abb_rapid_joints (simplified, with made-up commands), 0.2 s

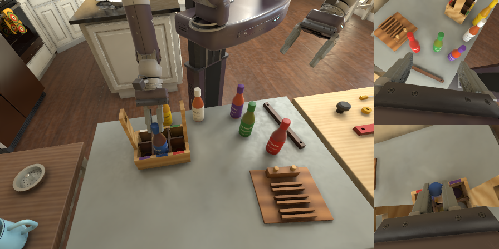R joints 92 12 74 93 123 42 1, 172 -511 175, 54 -39 -74, -58 -81 0, 25. L joints -18 12 35 115 81 39 28, 321 -44 300, -5 -64 -77, -100 9 0, 94. Torso joints 877. Base. Camera 546 -637 614, -55 36 -75, 61 79 -7
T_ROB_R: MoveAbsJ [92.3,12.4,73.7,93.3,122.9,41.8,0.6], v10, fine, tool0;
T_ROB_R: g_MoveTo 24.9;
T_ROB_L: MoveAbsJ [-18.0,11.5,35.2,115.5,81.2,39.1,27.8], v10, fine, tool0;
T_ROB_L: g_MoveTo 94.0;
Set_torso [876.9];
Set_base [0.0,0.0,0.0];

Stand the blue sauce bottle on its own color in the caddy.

T_ROB_R: MoveAbsJ [92.4,14.4,74.8,91.1,123.9,42.2,-0.6], v60, fine, tool0;
T_ROB_R: g_MoveTo 0.0;
T_ROB_L: MoveAbsJ [-18.0,11.5,35.2,115.4,81.2,39.1,27.7], v10, fine, tool0;
Set_base [0.1,0.0,0.0];
